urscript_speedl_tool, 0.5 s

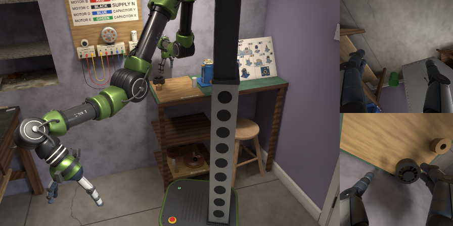R -57 688 1899, -6 100 4, -62 0 -79, 101, tips 0 -60 146, 12 58 147, -12 59 146. L -305 597 579, 0 100 0, 98 0 -19, 126, tips 0 75 145, 12 -74 147, -12 -74 147. Base. Camera 806, -2 49 87, 100 5 0

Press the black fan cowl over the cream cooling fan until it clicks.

speedl(in_tool([-0.077, 0.051, 0.025, -0.01, -0.03, -0.18]), a=5) # right
rq_move(50) # right
set_thumb([0.000, 0.000, 0.000]) # right
set_index([0.000, 0.000, 0.000]) # right
set_middle([0.000, 0.000, 0.000]) # right
speedl(in_tool([0.000, 0.000, 0.000, 0.00, 0.00, 0.00]), a=5) # left
rq_move(0) # left
set_thumb([0.000, 0.000, 0.000]) # left
set_index([0.000, 0.000, 0.000]) # left
set_middle([0.000, 0.000, 0.000]) # left
set_base([0.000, 0.000, 0.000])
